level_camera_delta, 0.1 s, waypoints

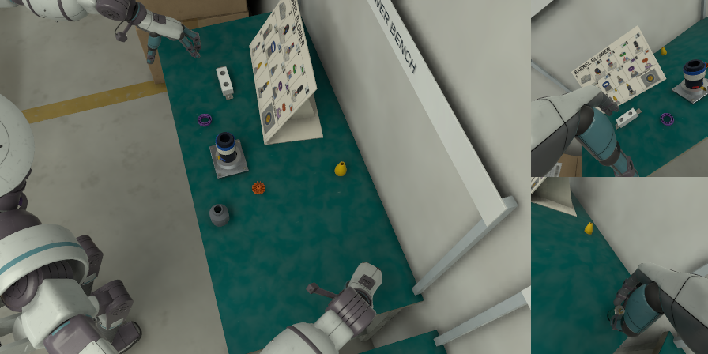R 219 1276 316, 0 100 -1, 63 1 78, 18, tips 22 35 153, 30 74 154, 6 73 155. L -305 1145 1012, -1 100 0, -98 -1 -21, 119, tips 21 14 152, 30 -128 154, 6 -130 155. Base. Camera 1340, -2 89 46, 100 2 0

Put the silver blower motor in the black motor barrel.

R452448560500500500486t501514497i499494498m500495498 L500500500500500500500t500500500i500499499m500500500 B500500500
